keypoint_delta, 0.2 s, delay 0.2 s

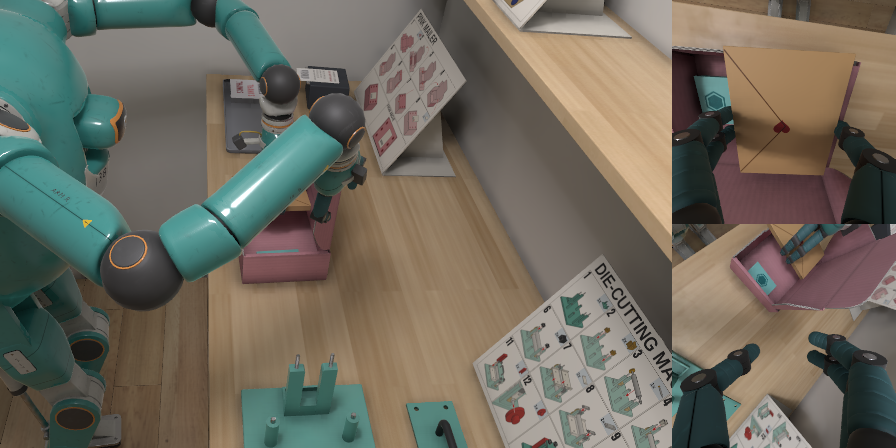R 81 624 860, 11 86 50, 41 -49 77, 53, tips 0 -36 145, 12 35 147, -12 34 146. L -29 799 1104, 0 100 -1, -23 1 97, 106, tips 0 63 146, 12 -60 147, -12 -60 147. Base. Camera 1723, 8 62 78, 99 -13 0

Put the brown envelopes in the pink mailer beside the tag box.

R500500500499502496502498503t500500499i500500500m500500500 L514502495504500485498500514t500486502i500509501m500511501 B500500500
